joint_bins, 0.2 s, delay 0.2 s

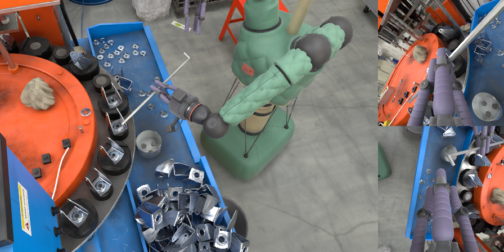R joints -15 -2 4 108 -8 47 -101, 496 -116 1188, 40 31 -86, 80 35 49, 30. L joints -2 52 10 61 69 70 -134, 690 -81 1083, 6 -99 -13, -97 -3 -26, 13. Torso joints 186. Camera 1125 430 1940, -40 -33 -85, -71 70 6

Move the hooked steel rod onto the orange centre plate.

126 128 128 128 117 122 113 75 128 136 133 125 160 141 116 0 128
